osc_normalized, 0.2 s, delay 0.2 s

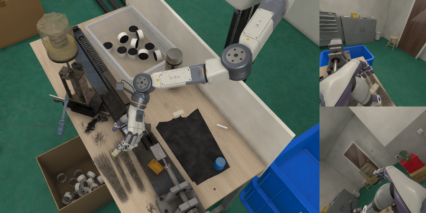R 586 -172 471, 30 95 -9, 95 -29 8, 96, tips 15 -12 123, 21 106 124, 4 106 125, -13 107 122, -28 104 102. L 791 272 192, 66 -14 -74, -22 -98 -1, 63, tips 15 -8 125, 21 -86 126, 4 -86 125, -12 -86 122, -28 -88 109. Camera 937 765 1163, -30 -46 -84, -85 53 1

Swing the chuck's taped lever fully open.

[0.000, 0.000, 0.000, 0.000, 0.000, 0.000, -1.00, 0.000, 0.000, 0.000, 0.000, 0.000, 0.000, 0.000, 0.000, 0.000, 0.000, 0.000, 0.000, 0.000, 0.000, 0.000, 0.011, -0.021, -0.143, 0.005, 0.006, -0.009, -0.31, 0.000, 0.000, 0.000, 0.000, 0.000, 0.000, 0.000, 0.000, 0.000, 0.000, 0.000, 0.000, 0.000, 0.000, 0.000]
